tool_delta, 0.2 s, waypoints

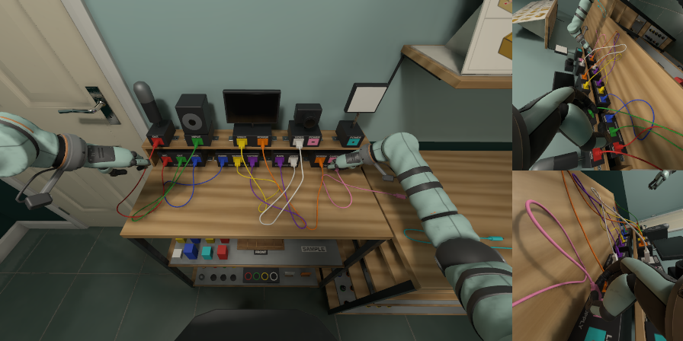R 285 508 454, -1 90 43, -100 -2 1, 3, tips 14 28 90, 15 49 92, 5 38 53. L -292 339 298, -17 90 40, -93 -1 -37, 10, tips 14 -23 90, 15 -56 91, 6 -37 62. Base. Head 0 41. Camera 1366, 0 75 66, 100 0 0

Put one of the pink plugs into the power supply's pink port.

R497500502500500500497t502507497i502493496m500500500 L500500500500500500501t500500500i500500500m500500500 B500500500
